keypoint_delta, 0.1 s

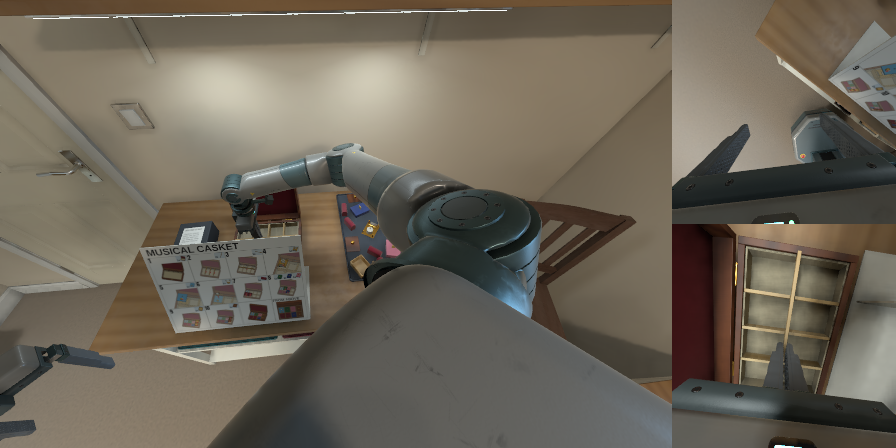R -297 721 489, 0 100 0, 9 0 -100, 4. L -548 579 8, 0 100 0, 64 0 76, 128. Base. Head -50 52. Camera 769, 0 79 61, 100 0 0

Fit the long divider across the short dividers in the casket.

R500506499500501496499501505 L500500500501500500501500500 B500500500
